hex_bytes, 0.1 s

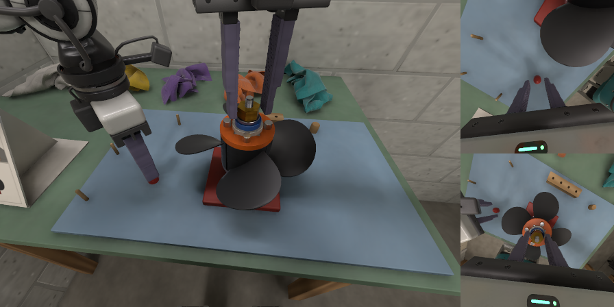R 28 158 237, 0 100 0, 98 0 21, 42. L -168 294 232, 0 100 0, 63 0 -78, 39. Base. Head 0 48. Camera 355, 0 74 67, 100 0 0

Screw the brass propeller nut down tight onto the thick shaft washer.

7FE7FD7FB80180270CACB800800800800800800B1E800800800800800
